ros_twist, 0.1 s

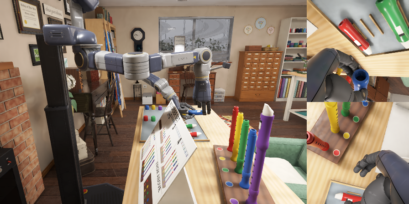R 597 -392 225, 39 45 -80, -39 -71 -59, 56, tips 15 11 124, 24 82 126, 6 82 125, -10 40 66, -21 39 59. L 609 -237 139, 90 -40 -19, 38 48 79, 21, tips 16 -31 124, 23 -67 125, 5 -66 126, -10 -43 56, -22 -42 50. Base. Camera 128 -1125 496, 26 92 -29, 96 -27 -1

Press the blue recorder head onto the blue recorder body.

right_twist: {linear: {x: 0.064, y: 0.204, z: -0.084}, angular: {x: 0.47, y: 0.33, z: 0.04}}
right_gripper: {position: 0.056}
right_thumb: {thumb_x: 0.000, thumb_y: 0.000, thumb_z: 0.000}
right_index: {index_x: 0.000, index_y: 0.000, index_z: 0.000}
right_middle: {middle_x: 0.000, middle_y: 0.000, middle_z: 0.000}
right_ring: {ring_x: 0.000, ring_y: 0.000, ring_z: 0.000}
right_little: {little_x: 0.000, little_y: 0.000, little_z: 0.000}
left_twist: {linear: {x: 0.000, y: 0.000, z: 0.000}, angular: {x: 0.00, y: 0.00, z: 0.00}}
left_gripper: {position: 0.006}
left_thumb: {thumb_x: 0.000, thumb_y: 0.000, thumb_z: 0.000}
left_index: {index_x: 0.000, index_y: 0.000, index_z: 0.000}
left_middle: {middle_x: 0.000, middle_y: 0.000, middle_z: 0.000}
left_ring: {ring_x: 0.000, ring_y: 0.000, ring_z: 0.000}
left_little: {little_x: 0.000, little_y: 0.000, little_z: 0.000}
cmd_vel: {linear: {x: 0.000, y: 0.000}, angular: {z: 0.00}}
